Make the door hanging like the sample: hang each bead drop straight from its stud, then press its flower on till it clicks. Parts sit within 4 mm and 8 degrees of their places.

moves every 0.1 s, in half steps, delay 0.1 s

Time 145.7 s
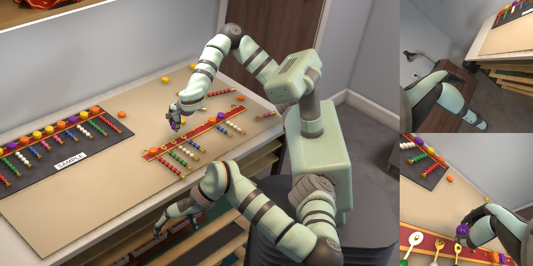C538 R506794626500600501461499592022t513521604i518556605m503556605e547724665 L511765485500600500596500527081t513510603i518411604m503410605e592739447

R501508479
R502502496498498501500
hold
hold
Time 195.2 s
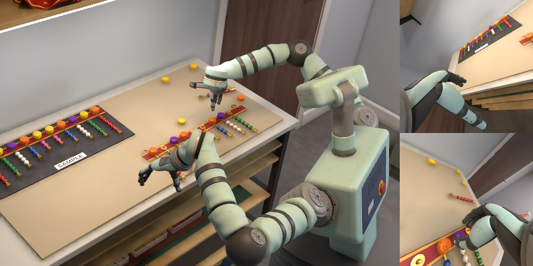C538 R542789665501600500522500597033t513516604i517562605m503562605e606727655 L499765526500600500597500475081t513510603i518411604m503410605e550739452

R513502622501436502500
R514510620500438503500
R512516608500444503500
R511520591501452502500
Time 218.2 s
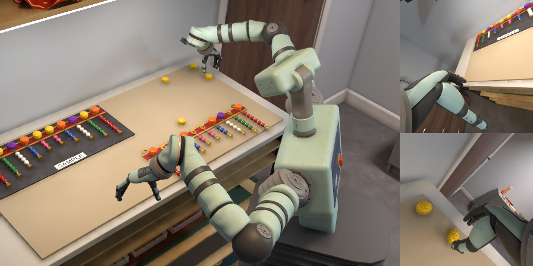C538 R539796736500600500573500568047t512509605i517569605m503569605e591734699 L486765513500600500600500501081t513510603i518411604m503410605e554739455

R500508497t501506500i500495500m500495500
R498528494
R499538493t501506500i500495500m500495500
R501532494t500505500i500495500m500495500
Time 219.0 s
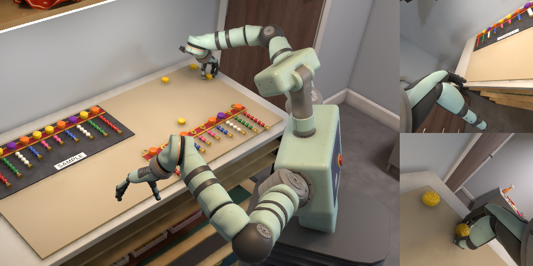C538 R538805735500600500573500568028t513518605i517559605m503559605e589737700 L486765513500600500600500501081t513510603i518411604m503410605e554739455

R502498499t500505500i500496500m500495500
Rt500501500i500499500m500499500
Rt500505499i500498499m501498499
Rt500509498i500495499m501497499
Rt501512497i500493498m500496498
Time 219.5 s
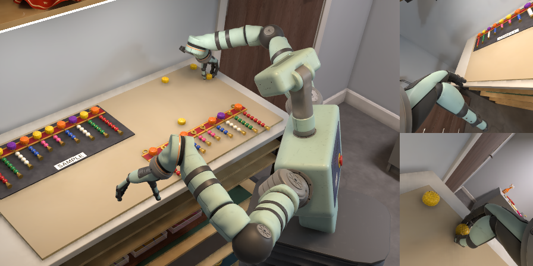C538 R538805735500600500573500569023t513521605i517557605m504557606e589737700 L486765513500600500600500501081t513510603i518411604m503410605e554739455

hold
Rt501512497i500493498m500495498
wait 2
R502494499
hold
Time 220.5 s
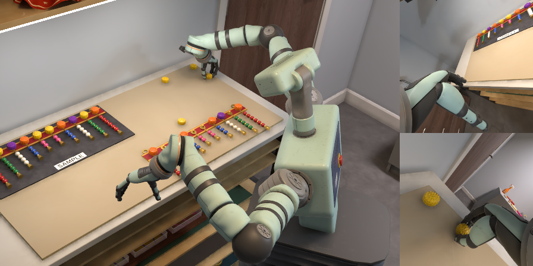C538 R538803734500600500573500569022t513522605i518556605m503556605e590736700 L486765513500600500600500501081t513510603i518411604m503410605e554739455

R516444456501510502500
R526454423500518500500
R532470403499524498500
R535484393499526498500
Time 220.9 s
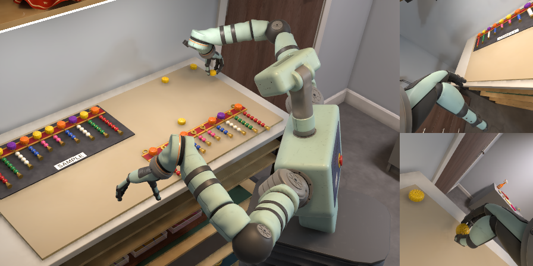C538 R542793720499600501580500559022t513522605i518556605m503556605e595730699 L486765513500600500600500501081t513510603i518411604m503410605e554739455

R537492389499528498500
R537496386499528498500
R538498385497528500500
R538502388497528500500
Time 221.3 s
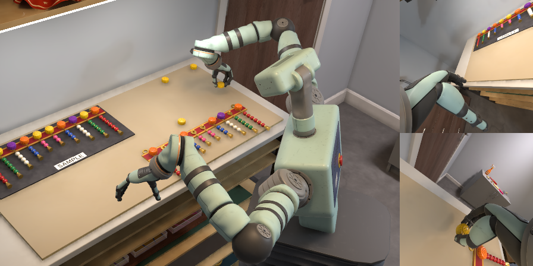C538 R550793695499600501591500542022t513522605i518556605m503556605e598729699 L486765513500600500600500501081t513510603i518411604m503410605e554739455

R534506398499526498500
R530508412498522497500
R523512436496516498500
R516514456497510500500
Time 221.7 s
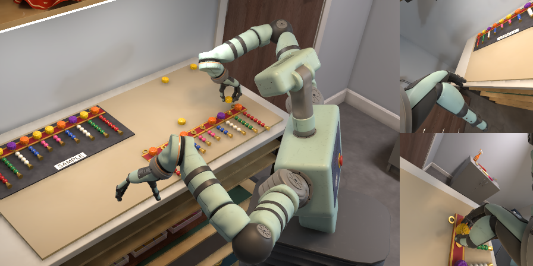C538 R555794677500600501596500528022t513522605i518556605m503556605e596731699 L486765513500600500600500501081t513510603i518411604m503410605e554739455

R510510477497506500500
hold
hold
hold
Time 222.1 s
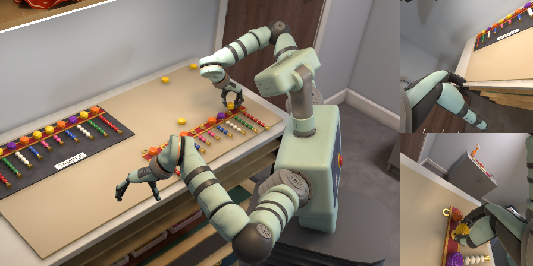C538 R557796673500600500597500525022t513522605i518556605m503556605e594733700 L486765513500600500600500501081t513510603i518411604m503410605e554739455

hold
R500510497
R499520496
R500514497
R503506500
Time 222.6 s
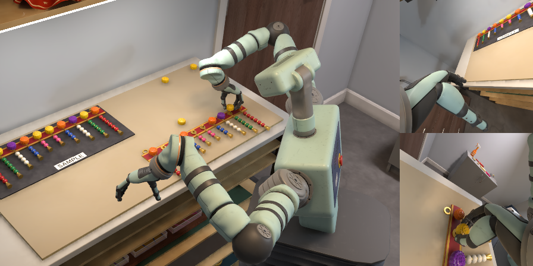C538 R556799672500600500597500525022t513522605i518556605m503556605e593735700 L486765513500600500600500501081t513510603i518411604m503410605e554739455

R504502499
R506500498
R503500498
R500502500
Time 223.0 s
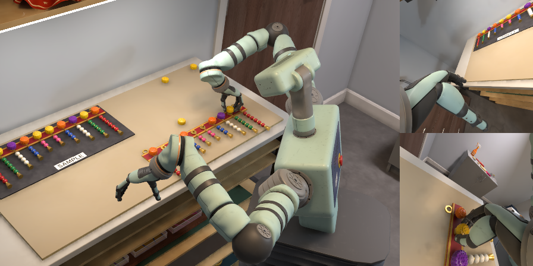C538 R557800672500600500597500525022t513522605i518556605m503556605e593735700 L486765513500600500600500501081t513510603i518411604m503410605e554739455

hold
hold
hold
R502502499t500506499i499496500m500497500
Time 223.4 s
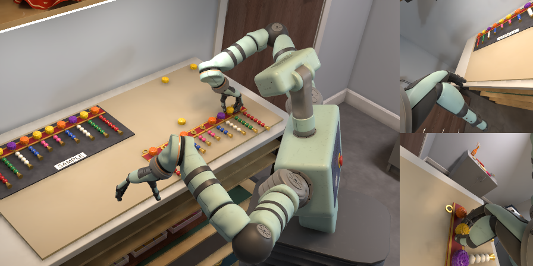C538 R557801672500600500597500525022t513522605i518556605m503556605e593735700 L486765513500600500600500501081t513510603i518411604m503410605e554739455

R502506499t500501500i500499500m500499500
Rt500499500i500501500m500501500
Rt500498500i500501499m500502499
R503496500t500498500i500502500
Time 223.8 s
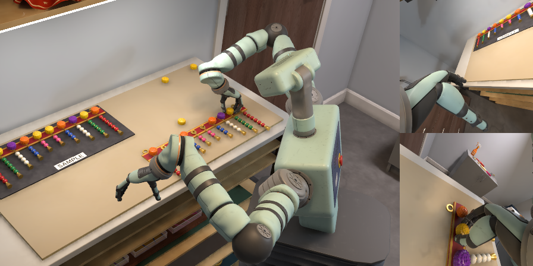C538 R557802672500600500597500525025t513521605i518558605m503558606e592736700 L486765513500600500600500501081t513510603i518411604m503410605e554739455

R503492500t500497500i500503500m500503500
R500478500t500494500i500506500m500506500
R494466499i500505500
R479472493
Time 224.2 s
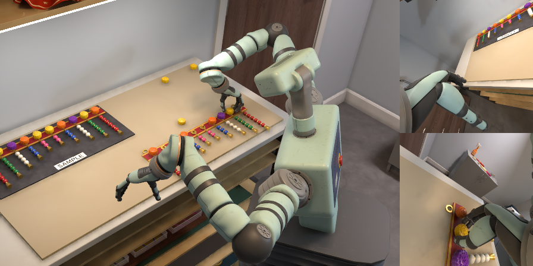C538 R556800672500600500597500525031t513518605i518561605m503561605e593735700 L486765513500600500600500501081t513510603i518411604m503410605e554739455

R466488489
R475502492
R493512498
R501516502
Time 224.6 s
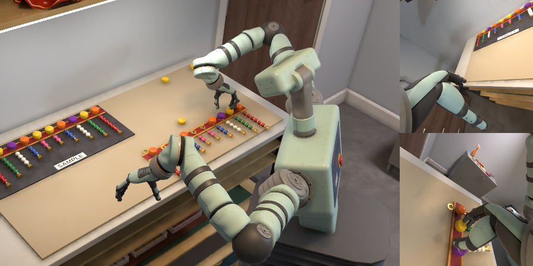C538 R551798671501600500597499525038t513514605i518564605m503565605e588734698 L485765513500600500600500501081t513510603i518411604m503410605e554739455

R504514502
R501520502
R501524502m500501501
Ri499501501
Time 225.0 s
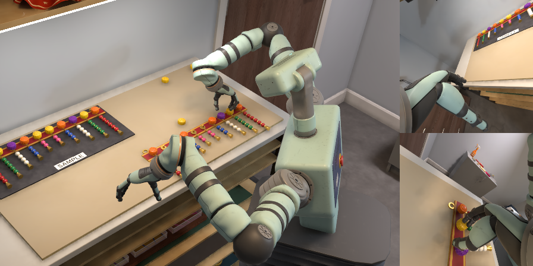C538 R551799671501600501597499525037t513514605i519564604m503564604e587734697 L486765512500600500600500501081t513510603i518411604m503410605e554739455

R500522503i498502502m500502502
hold
R501520504
R502504503m500502502
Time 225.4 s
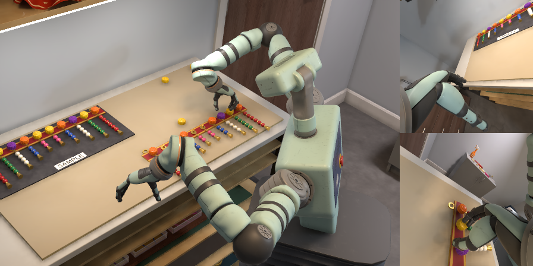C538 R551799670502600501597497525038t513514605i519564605m504564605e586734697 L486766512500600500600500501081t513510603i518411604m503410605e554739455

R507488505i497502501
R525484508
R544490511i500500499
R536506507i501499499m500499499
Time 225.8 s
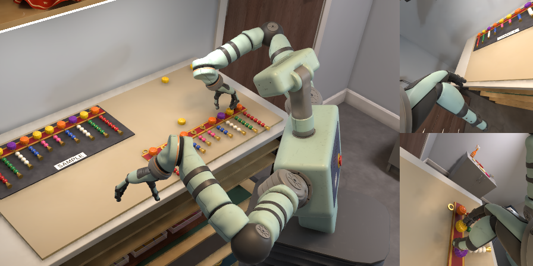C538 R552797671501600500597499525040t513514605i516566606m504566606e590733698 L485766513500600500600500501081t513510603i518411604m503410605e554739455

R514518502
R500522500
R498518501i501500500
R501508502
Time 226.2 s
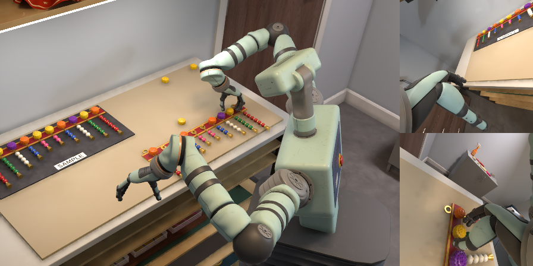C538 R557801672500600500597500525039t513514605i517565605m504565605e592736700 L486765513500600500600500501081t513510603i518411604m503410605e554739455

R504500499
hold
hold
hold
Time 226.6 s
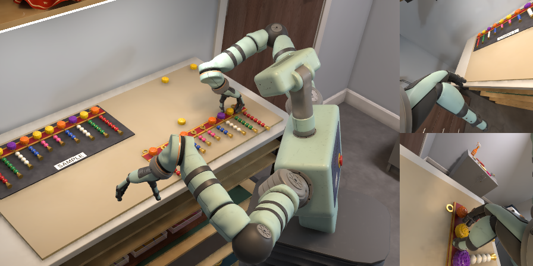C538 R557802672500600500597500525039t513514605i518565605m504565605e593736700 L486765513500600500600500501081t513510603i518411604m503410605e554739455

hold
R500500500
hold
hold
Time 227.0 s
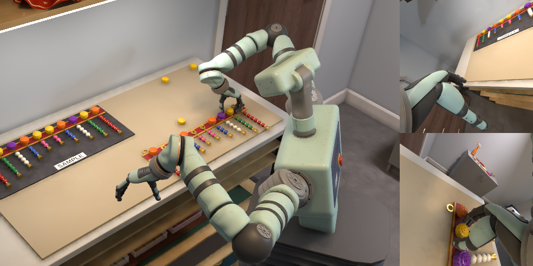C538 R556802672500600500597500525039t513514605i518565605m504565605e592736700 L486765513500600500600500501081t513510603i518411604m503410605e554739455

hold
Rt500505500i500495500m500495500
hold
Rt499505500i500495500m500495500
Rt499505500i500495500m500495500
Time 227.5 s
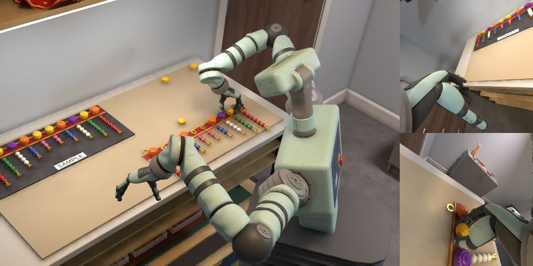C538 R556802672500600500597500525030t513518605i518560605m504560605e592736700 L486765513500600500600500501081t513510603i518411604m503410605e554739455

Rt500505500m500495500
Rt500505500i500501500m500499500
Rt500503500i500501500
Rt500504499i500496499m500497499
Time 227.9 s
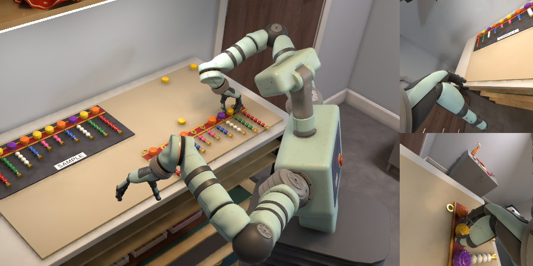C538 R557802672500600500597500525025t513521605i518560605m504559606e592736700 L486765513500600500600500501081t513510603i518411604m503410605e554739455

Rt501508498i499493499m500495499
Rt501510497i499491498m500493498
R501496502t501510497
R501494502
R502494499
R502494499
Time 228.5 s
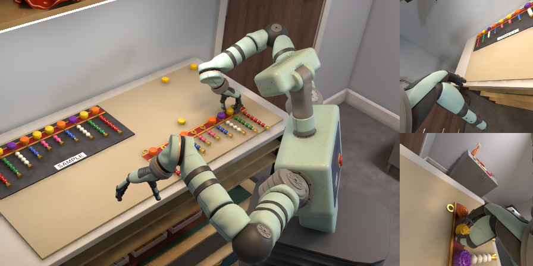C538 R557802672500600500597500525023t513522604i517558605m503558606e592736700 L486765513500600500600500501081t513510603i518411604m503410605e554739455

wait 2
R502496499t500505499i500497499m500497499
Rt500501500i500499500m500499500
Rt500499500i500501500m500501500
Rt500498500i500502500m500502500
Rt500498500i500502500m500502500
R503492500t500497500i500503500m500503500
R501478502500498500500t500492500i500508500m500508499
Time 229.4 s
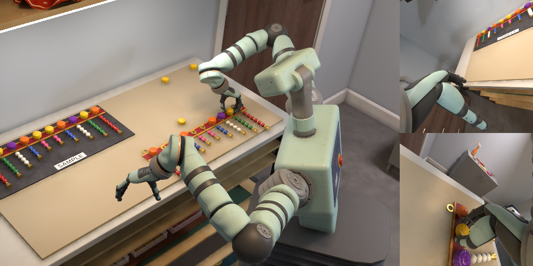C538 R556802672500600500597500525028t513520605i518560605m503560606e592736700 L486765513500600500600500501081t513510603i518411604m503410605e554739455

R498464510500494500500t500490500i500508500m500509499
R488460533500482500500
R477462557501468502500m500503500
R467470580501454502500
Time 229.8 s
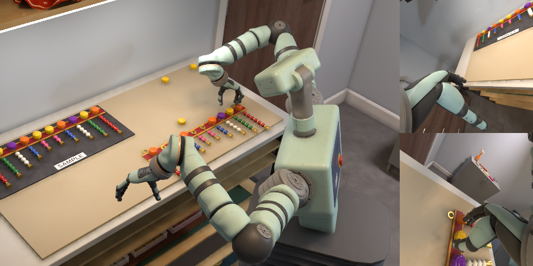C538 R554795678500600499594500534046t512511605i518568605m503569605e594732699 L486765513500600500600500501081t513510603i518411604m503410605e554739455

R459476597500444500500
R456480605503440500500
R455484607503440500500
R455490607501440502500
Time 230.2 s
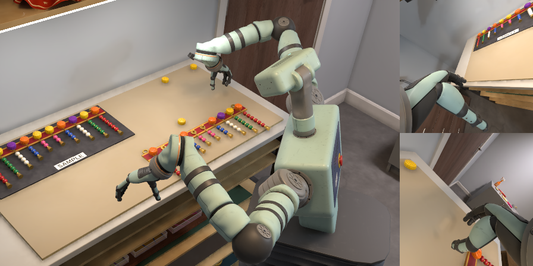C538 R544790702501600499568500573047t512510605i518569605m503570605e598727698 L486765513500600500600500501081t513510603i518411604m503410605e554739455

R455494607502438503500
R457500606504438502500
R457506606503438500500
R457510606501438502500
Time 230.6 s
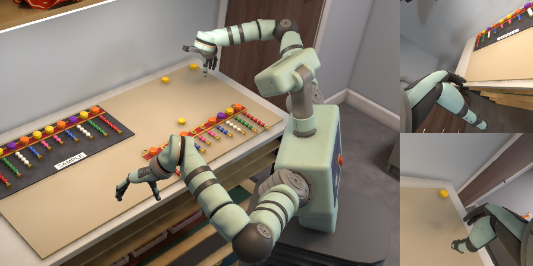C538 R533790725501600499528501596047t512510605i518569605m503570605e600731700 L486765513500600500600500501081t513510603i518411604m503410605e554739455

R457512603502440503500
R461514595502446503500
R467516580502454503500
R475516558501464504500
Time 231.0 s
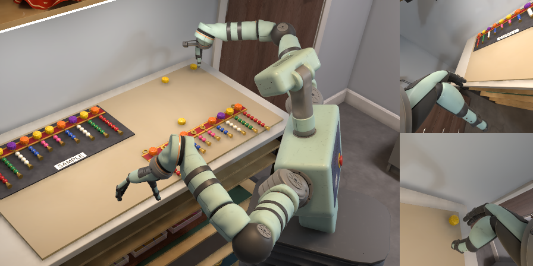C538 R525794746501600499488501599047t512510605i518569605m503570605e599737702 L486765513500600500600500501081t513510603i518411604m503410605e554739455

R484516538501476504500
R493510521502488503500
hold
hold
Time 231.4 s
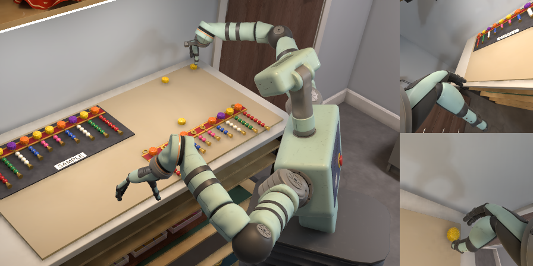C538 R522797752500600500477500597047t512510605i518569605m503570605e598739703 L486765513500600500600500501081t513510603i518411604m503410605e554739455

hold
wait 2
R503496498
hold
hold
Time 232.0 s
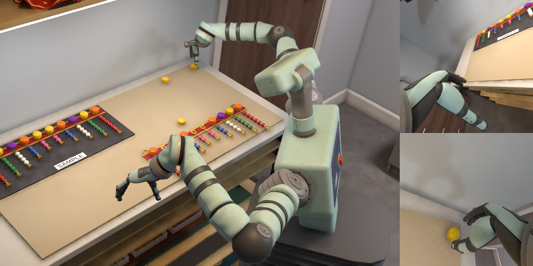C538 R522796751500600500477500597047t512510605i518569605m503570605e598739703 L486765513500600500600500501081t513510603i518411604m503410605e554739455

hold
R500518497t500506500i500495500m500495500
R499538498
R499536498i500495500m500495500
R500526497t500504500i500495500m500495500
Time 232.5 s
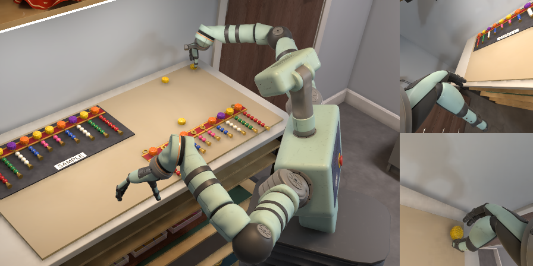C538 R522802751500600500477500597038t513514605i518565605m503566605e597741703 L486765513500600500600500501081t513510603i518411604m503410605e554739455

R503512498t500504500i500495500m500495500
R502500499t500504500i500495500m500495500
Rt500504500i500495500m500495500
Rt500505500i500495500m500495500
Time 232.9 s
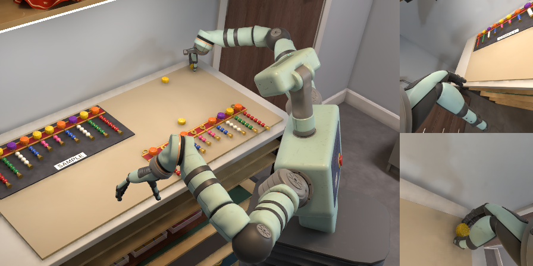C538 R522805751500600500477500597030t513518605i518560605m503560605e596742703 L486765513500600500600500501081t513510603i518411604m503410605e554739455

Rt500505500i500494500m500495500
Rt500500499i500499500m500495500
Rt500504499i500497499m500499499
Rt501509498i500495498m501499499
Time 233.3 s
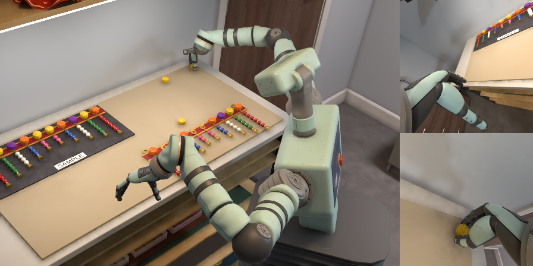C538 R522805751500600500477500597024t513519605i518556606m503556606e596742703 L486765513500600500600500501081t513510603i518411604m503410605e554739455

Rt501514497i500493498m501498499
Rm500497499
R503492498m500496498
R503470495i499493498e496486495
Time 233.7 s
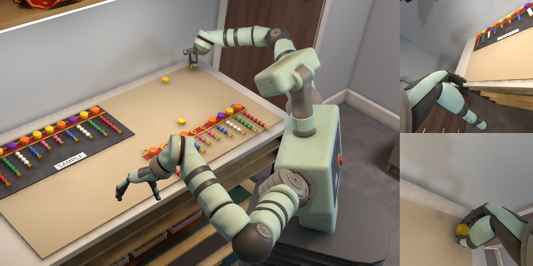C538 R522805751500600500477500597022t513521604i518556605m504557606e596742703 L486765513500600500600500501081t513510603i518411604m503410605e554739455

R503448485
R507446454
R510458420499502498500
R511472399
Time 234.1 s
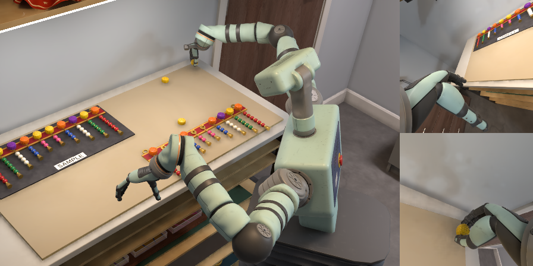C538 R523796744500600500477500597022t513521604i518556605m503556605e601736703 L486765513500600500600500501081t513510603i518411604m503410605e554739455

R511484386500502500500
R513490382500502500500
R515492381499502498500
R515494381499504498500
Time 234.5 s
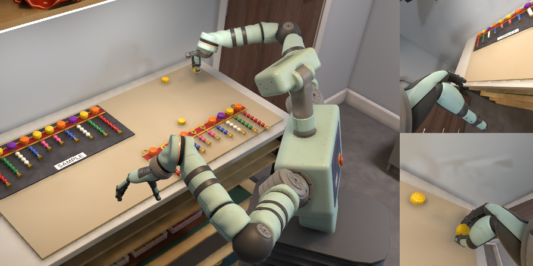C538 R524793723499600501478499598022t513521604i518556605m503556605e604734702 L486765513500600500600500501081t513510603i518411604m503410605e554739455

R513494382e472476484
R512496380497502500500e463472479
R513498379
R515500381499502498500
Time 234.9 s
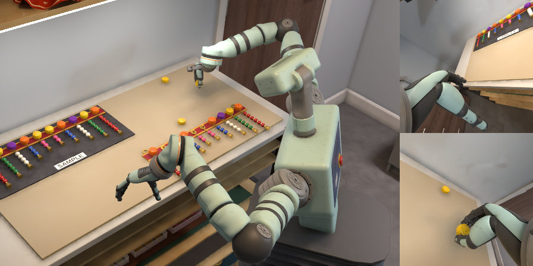C538 R527792693499600501480499598022t513521604i518556605m503556605e598728698 L486765513500600500600500501081t513510603i518411604m503410605e554739455

R515502381499504498500
R513504382
R512504383
R512504393499502498500
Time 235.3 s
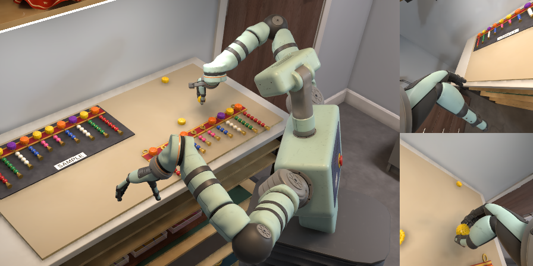C538 R530793667499600501482499598022t513521604i518555605m503556605e584723690 L486765513500600500600500501081t513510603i518411604m503410605e554739455

R513506408
R511512430497502500500
R507516454
R504510479
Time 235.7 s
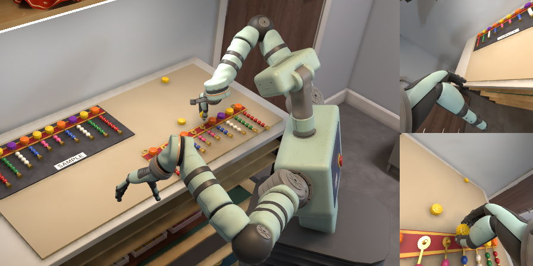C538 R531796649499600501484499599022t513521604i518555605m503556605e572722681 L486765513500600500600500501081t513510603i518411604m503410605e554739455

R503502495
hold
hold
hold
hold
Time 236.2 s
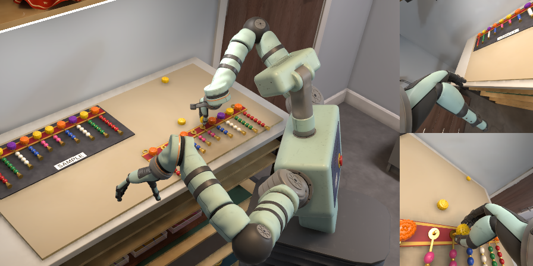C538 R531797647500600500484500599022t513521604i518555605m503556605e571722681 L486765513500600500600500501081t513510603i518411604m503410605e554739455

hold
R502498503
hold
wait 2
R502508499
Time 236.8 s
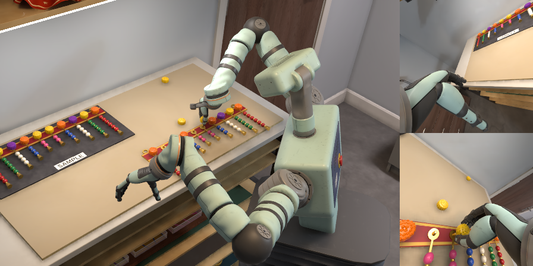C538 R532797648500600500484500599022t513521604i518555605m503556605e572722681 L486765513500600500600500501081t513510603i518411604m503410605e554739455

R499518496
R499514498
R500506503
R502502503
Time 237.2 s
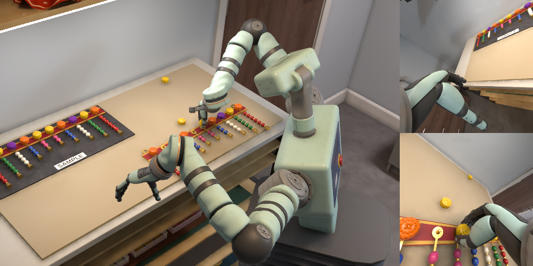C538 R531800647500600500484500599022t513521604i518555605m503556605e570724681 L485765513500600500600500501081t513510603i518411604m503410605e554739455

R505500503
R504500502
R502502499
hold
